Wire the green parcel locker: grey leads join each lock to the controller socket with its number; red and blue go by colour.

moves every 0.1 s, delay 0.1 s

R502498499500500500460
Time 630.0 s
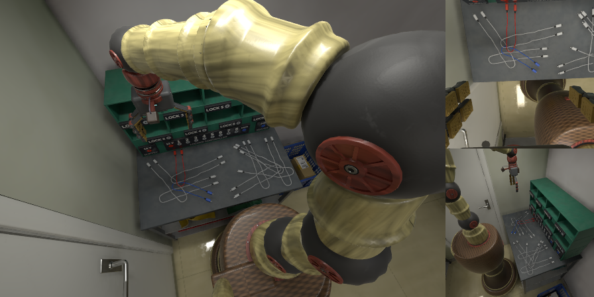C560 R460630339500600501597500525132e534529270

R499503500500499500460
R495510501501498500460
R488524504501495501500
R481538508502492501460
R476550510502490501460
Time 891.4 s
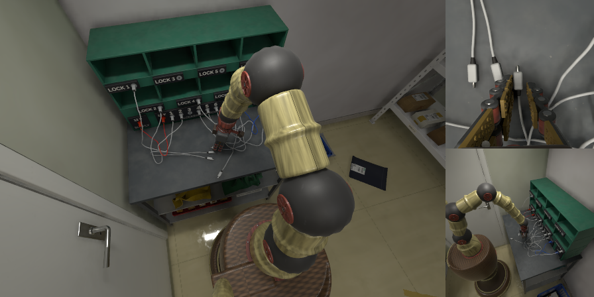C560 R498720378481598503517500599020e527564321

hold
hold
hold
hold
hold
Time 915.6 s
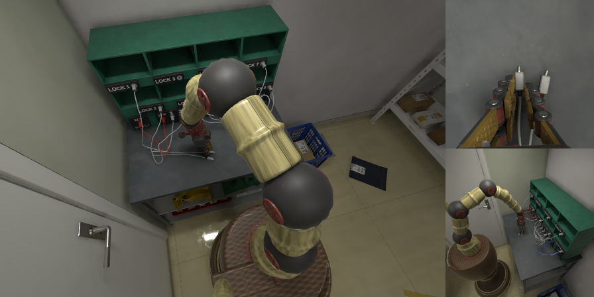C560 R485720372519598501502501400012e507568318

hold
R501497499
R501490499
R501482500500499500500
R499477501500495500500
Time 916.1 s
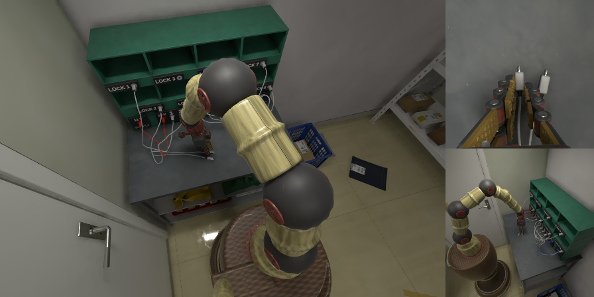C560 R486719372519598501502501400012e507567317

R496477503500489500500
R490477508500478499500
R486477513500469499500
R483479516500463499500
R483481518500461499500
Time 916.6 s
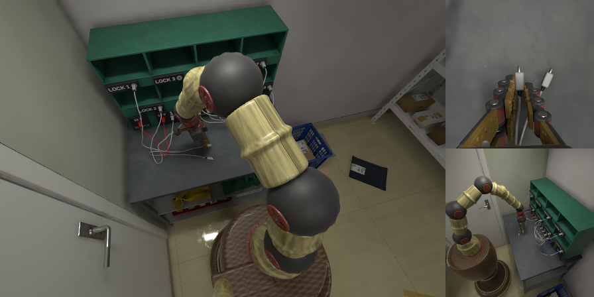C560 R481708375518598507530501405012e508561313

R483486520500461499500
R484491523501461500500
R484496526501461500500
R485498528501461500500
R487500529501461500500
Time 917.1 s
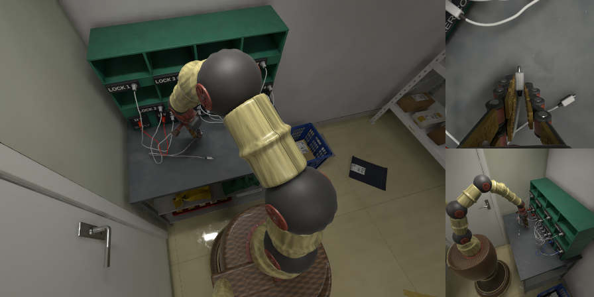C560 R472702387511598518585501447012e507560313

R488500530501461501500
R490500529501462501500
R492500528501465500500
R494500524501474500500
R495499522501484501500
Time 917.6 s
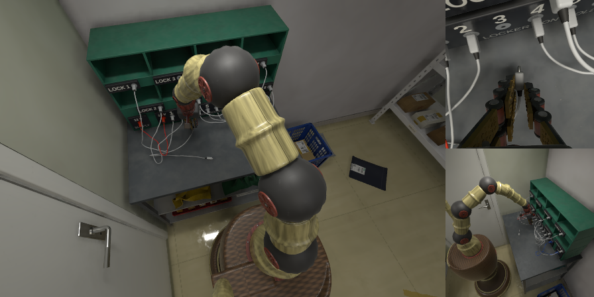C560 R466703403496597522599500515012e508565322

R495498519501493501500
R496498517
R498498510
hold
hold
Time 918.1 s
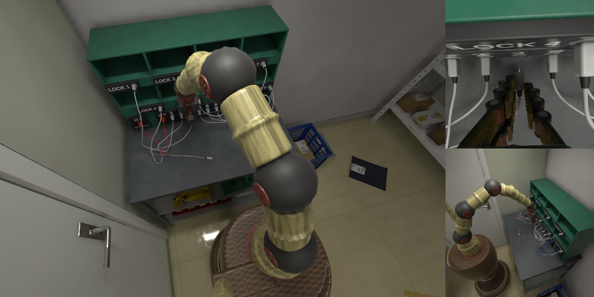C560 R464703411494597522597501525012e508568326

hold
hold
hold
R501498502500499500500
R500498504
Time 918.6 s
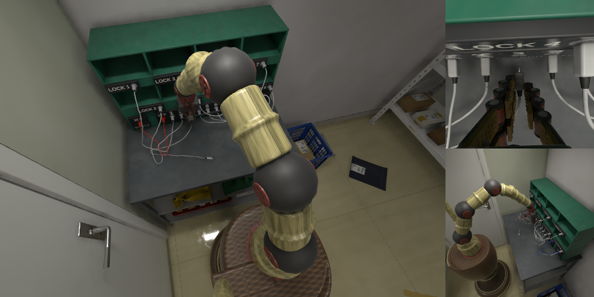C560 R464703411494597523597501525012e508568326

R500498505
R500499505
R500499505500500499500
R499498505
R499498505500500500500
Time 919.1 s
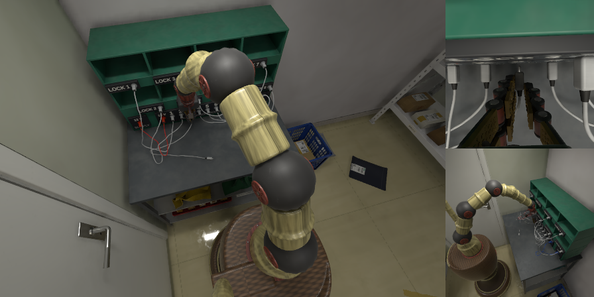C560 R463704414494597522597500525012e507570328

R499497505
R500497505
R499497507
R499497507
R499496508
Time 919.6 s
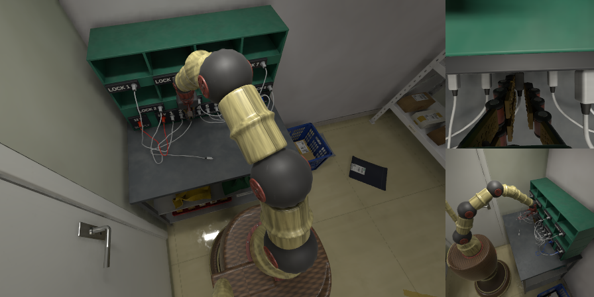C560 R462703417494597522597500525012e506571330

R499496507
R498496510
R497496512
R497496514
R501499501500500500500
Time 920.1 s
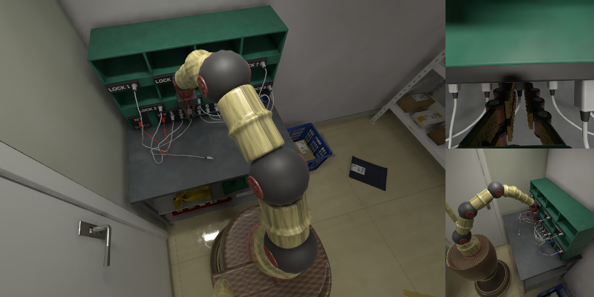C560 R462703419495598519597500526012e505573333

hold
hold
hold
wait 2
R501499499
R502499498
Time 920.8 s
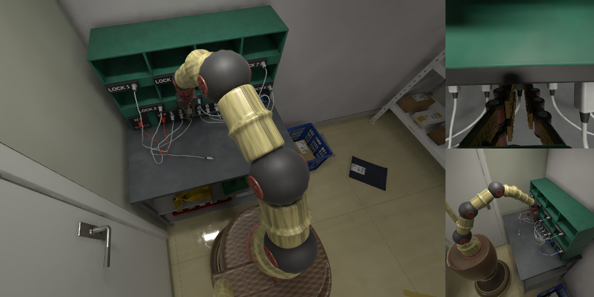C560 R462703418495598518597500526012e506572331

R502499497
hold
hold
hold
R502499497500500500513
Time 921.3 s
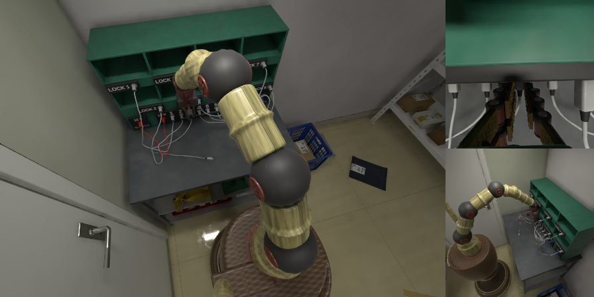C560 R462703417495598520597500526012e506571330

hold
hold
hold
hold
hold
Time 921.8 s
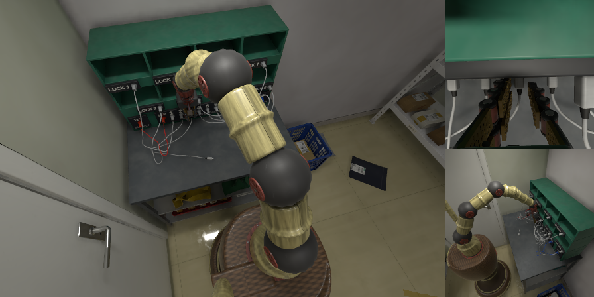C560 R462703417495598520597500526025e506571330

R501495497
R503488492
R505483486500502500500
R507482481500505500500
R509486478499512500500
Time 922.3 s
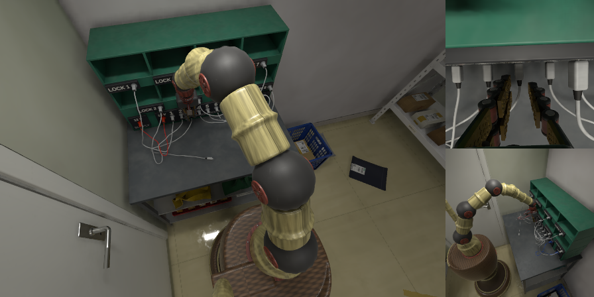C560 R463699413495598520597500524025e507568327

R511491476499522500500
R513495473499530500500
R515497468500536499500
R516498466500538499500
R516498466500539500500
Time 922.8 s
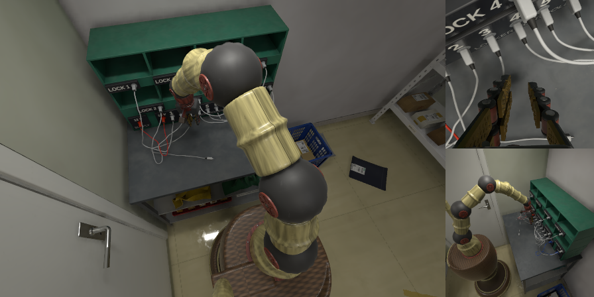C560 R470696397506598519596500471025e509560317

R516498466500539500500
R517498466499539500500
R516498466499539500500
R516498466500538500500
R517498466500538500500
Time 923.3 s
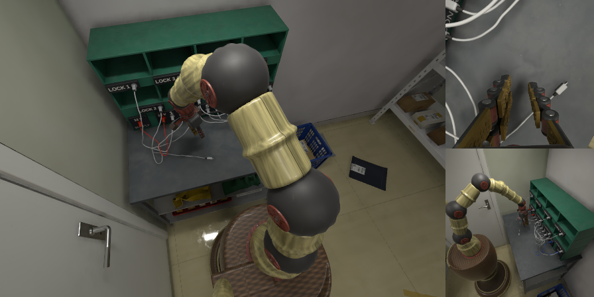C560 R477696382515598512561500421025e510557311

R519498467500539500500
R520498469500539500500
R521499472499537500500
R518503476499531500500
R513506483500523500500
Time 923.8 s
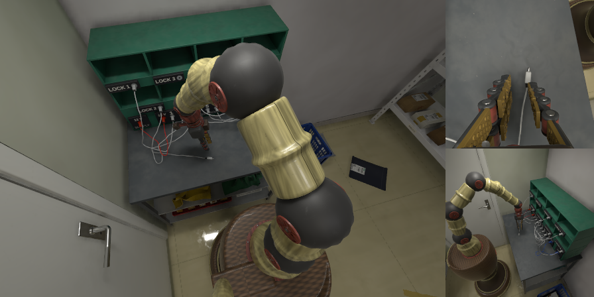C560 R487697366518598499494500400025e514553306

R508511489500514500500
R505515495
R503514497
R502507499
hold
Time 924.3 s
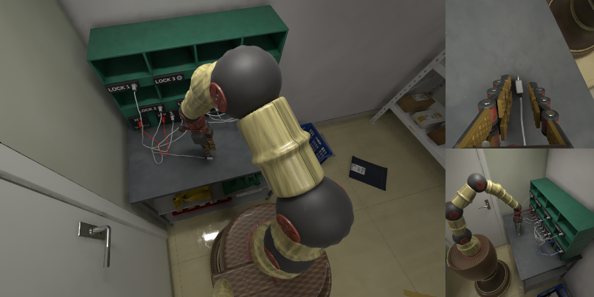C560 R489703362518598497481500402025e514555308

hold
hold
R497505500500498500500
R493513501500496500500
R490522501500494500500
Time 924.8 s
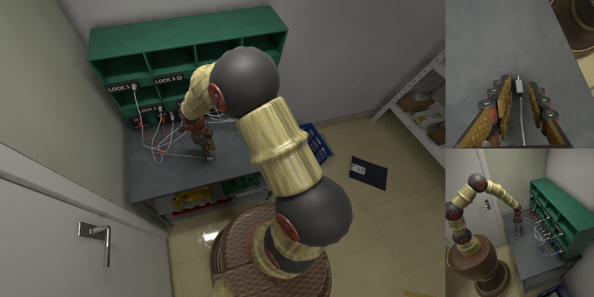C560 R488705363518598497483500401025e513556308

R489526502501493500500
R492524500
R496519500
R500515499
R501512499500499501475
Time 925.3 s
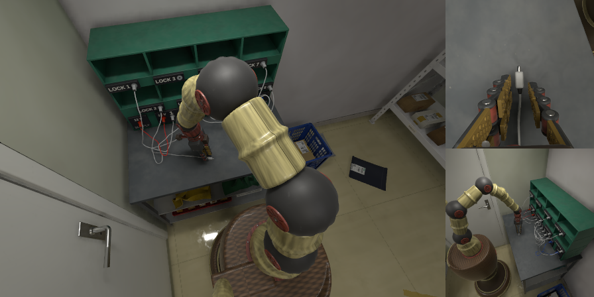C560 R484717363519598499490501400025e507564313

R501506499
R501501500
hold
hold
hold
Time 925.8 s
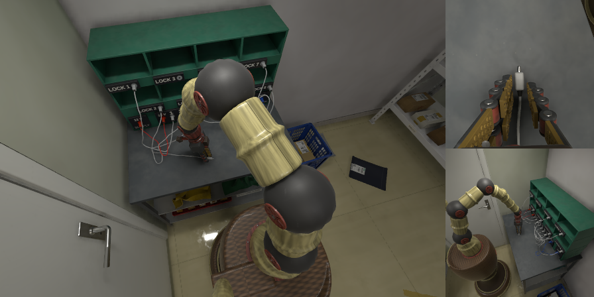C560 R484720364518598499491501400017e506566315

hold
hold
hold
hold
hold
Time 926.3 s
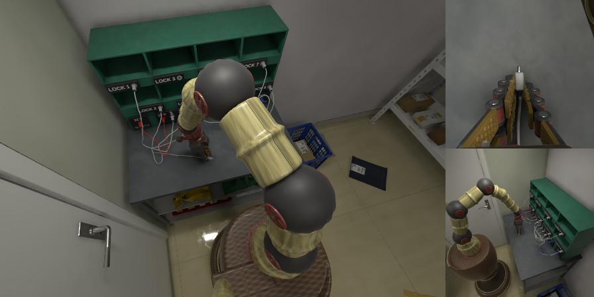C560 R484720364518598499491501400012e506566315

hold
R501497499
R501490499
R500480500500499500500
R498467501500492500500
